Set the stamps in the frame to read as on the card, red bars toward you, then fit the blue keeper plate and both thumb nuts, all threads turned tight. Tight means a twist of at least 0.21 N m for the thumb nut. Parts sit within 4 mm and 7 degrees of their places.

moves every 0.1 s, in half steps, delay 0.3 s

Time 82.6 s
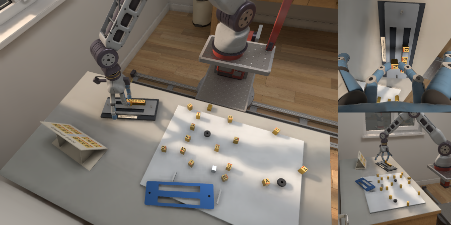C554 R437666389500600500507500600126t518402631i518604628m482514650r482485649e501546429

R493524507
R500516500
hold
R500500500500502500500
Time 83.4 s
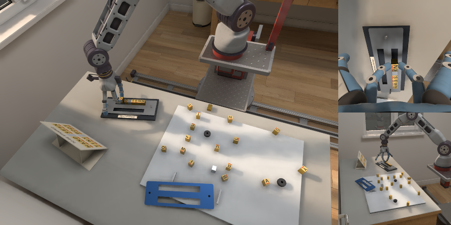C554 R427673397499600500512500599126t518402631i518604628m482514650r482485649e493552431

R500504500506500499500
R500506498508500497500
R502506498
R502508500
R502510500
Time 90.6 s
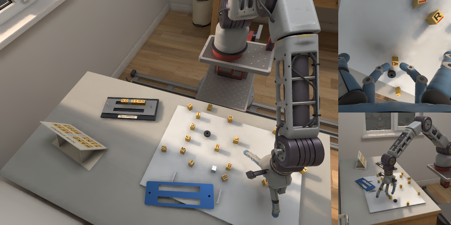C554 R568676300500600500480500598126t518402631i518604628m482519647r482481647e566563379

hold
hold
hold
Rm500491500r500509500
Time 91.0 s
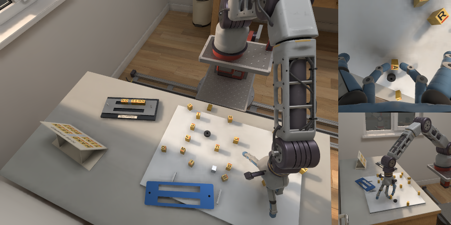C554 R567678300500600500480500598126t518402631i518604628m482519647r482481647e566563378

hold
Rm500491499r500510499
Rm500489498r500511498
Rr500512497
Rm500489498r500512497
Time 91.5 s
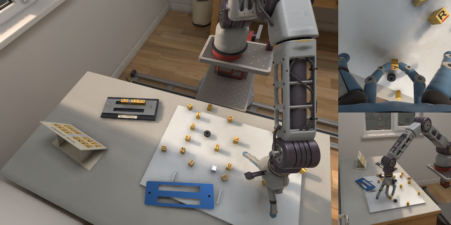C554 R567678300500600500480500598126t518402631i518604628m482515648r482485648e566563378

hold
Rm500489497
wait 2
R500488500
R498472502
R487448508
R472438516500502500500
R449454536
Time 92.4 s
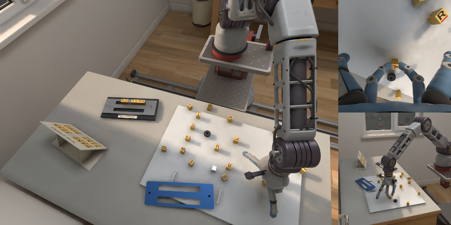C554 R567677300500600500480500598126t518402631i518604628m482515649r482486649e566563379

R427480552502504500500
R414496560502506500500
R414498560500506500500
R414498562500504500500
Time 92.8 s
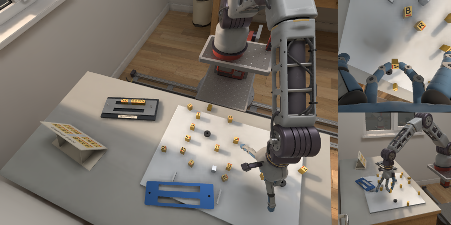C554 R562667304500600499480500598126t518402631i518604628m482515649r482486649e563555384

R412500562500504500500
R412500560500506500500
R414498560502506500500
R414498560502506500500
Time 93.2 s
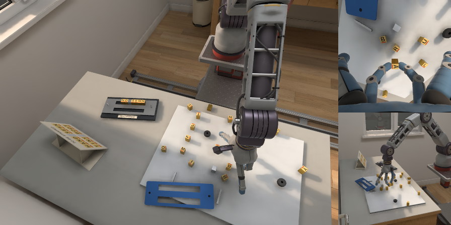C554 R544666316500600500484500599126t518402631i518604628m482515649r482486649e554548391

R414500562
R414500562500504502500
R414500560500506502500
R414498560500506500500
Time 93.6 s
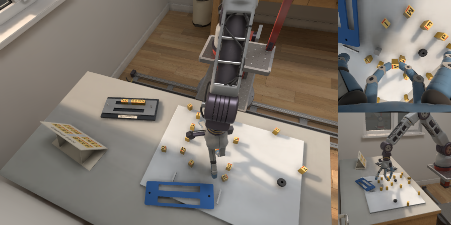C554 R525666328500600500488500599126t518402631i518604628m482515650r482486649e545544398

R414500560500506500500
R414500560
R414500560500504502500
R414500562500506502500
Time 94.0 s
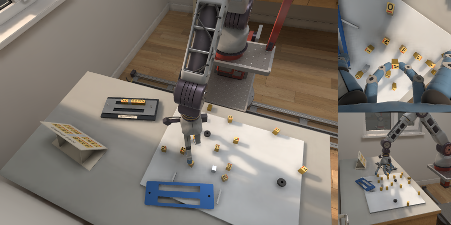C554 R507666341500600500492500600126t518402631i518604628m482515650r482486649e536541405

R414500562502506500500
R414498560502506500500
R414500560500506500500
R414500560500506502500
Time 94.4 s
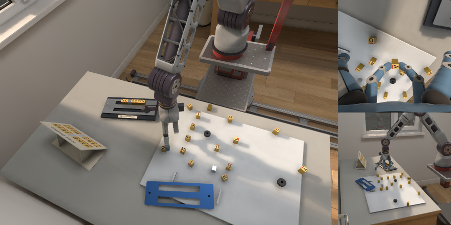C554 R486666355500600499496501600126t518402631i518604628m482515650r482486649e525540413

R412500560500504502500
R414498560500504502500
R414500560500506500500
R414500560500506500500
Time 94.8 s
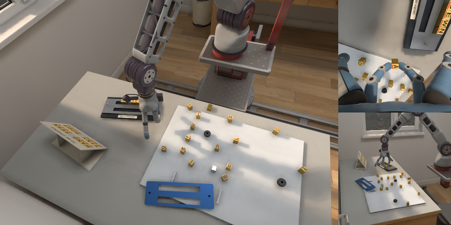C554 R470666366500600500500500600126t518402631i518604628m482515650r482486649e518541417

R414500560500504500500
R414500560500504502500
R414502560502506502500
R414500560500506500500
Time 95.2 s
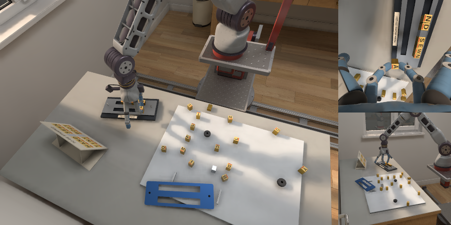C554 R449666380500600499503501600126t518402631i518604628m482515650r482486649e506544425

R420502557500504500500
R434512546500504502500
R454526531
R476530516
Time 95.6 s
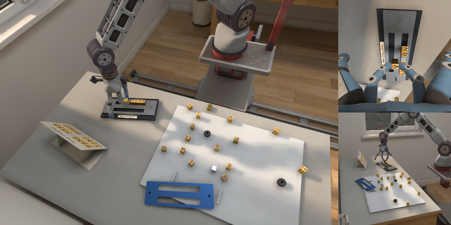C554 R433666390500600500507500600126t518402631i518604628m482515650r482486649e499548429

R493524507
R500514500
hold
hold
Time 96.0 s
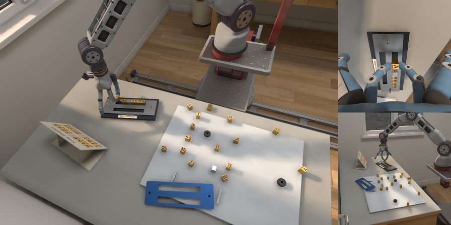C554 R423671398499600500509500600126t518402631i518604628m482515650r482486649e491554432

hold
hold
R500502500502500500500
R502506498504500499500
R502508498
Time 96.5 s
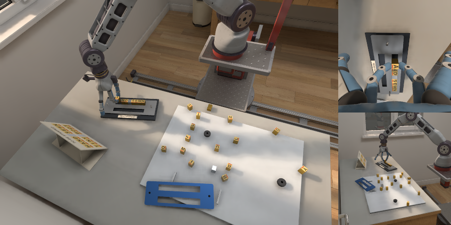C554 R423672398499600500509500600126t518402631i518604628m482515650r482486649e491554431

R502506498502500500500
R502506500
R502510500
R502510500
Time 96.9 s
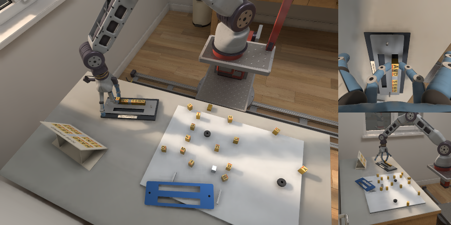C554 R423674397499600502509498600126t518402631i518604628m482515650r482486649e491555430

R502510500
R504508499
R506506499
R506502499
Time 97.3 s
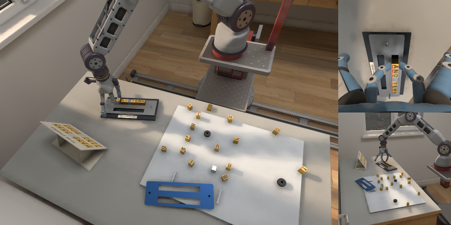C554 R423675397499600502508498600126t518402631i518604628m482515650r482486649e490556430

hold
hold
hold
Rm500503500r500494500
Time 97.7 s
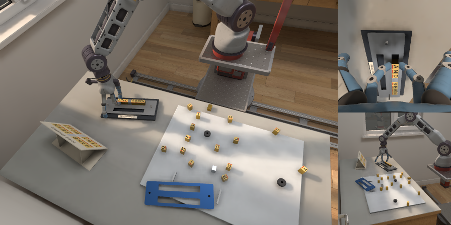C554 R424677397499600502508498600126t518402631i518604628m482515650r482486649e491556430

Rm500505500r500491500
Rm500506500r500491500
Rm500503500r500495500
Rm500500499r500501499
Rm500499498r500503498
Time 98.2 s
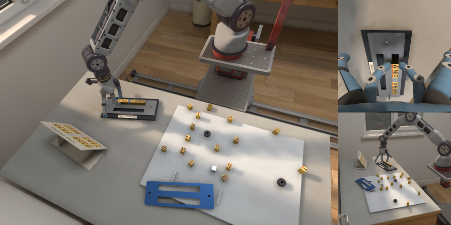C554 R424676397499600502508498600126t518402631i518604628m482517650r482482649e491556430

Rm500499498
hold
Rr500500499
Rm500501499
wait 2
R500488500
R504472499500498500500
R520454497500494500500
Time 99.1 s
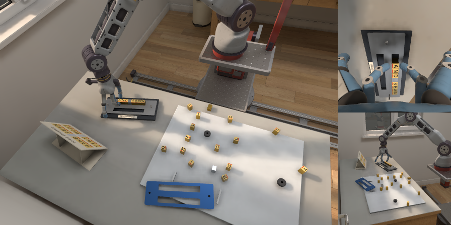C554 R424676397499600502508498600126t518402631i518604628m482519647r482480647e491556430

R541450492500490500500
R569464486500484500500
R588486483500478498500
R598498481500476498500
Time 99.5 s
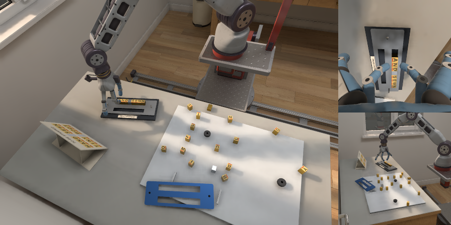C554 R427670397499600502506498600126t518402631i518604628m482520647r482480647e493552431

R600500481498476498500
R602500480498476498500
R601498483500476498500
R600500481500476500500
